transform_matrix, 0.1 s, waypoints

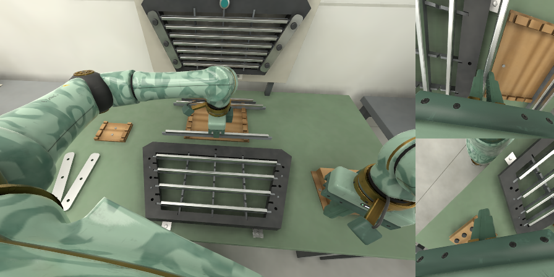R 322 -179 152, -1 1 -100, 16 99 1, 0. L 475 149 93, 9 2 -100, 94 33 9, 8. Base. Head 23 53. Camera 125 30 544, 56 24 -80, 40 -92 0
right matrix: -0.988 0.155 -0.007 0.322 0.155 0.988 0.007 -0.179 0.008 0.006 -1.000 0.152; gripper: 0.000
left matrix: -0.336 0.938 0.088 0.475 0.942 0.335 0.022 0.149 -0.009 0.090 -0.996 0.093; gripper: 0.008
base: 0.000 0.000 0.000
head: 0.408 0.920

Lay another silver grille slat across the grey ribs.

right matrix: -0.987 0.163 -0.001 0.322 0.163 0.987 -0.003 -0.179 0.001 -0.004 -1.000 0.152
left matrix: -0.328 0.943 0.055 0.443 0.945 0.327 0.017 0.137 -0.002 0.058 -0.998 0.093; gripper: 0.000
head: 0.407 0.919
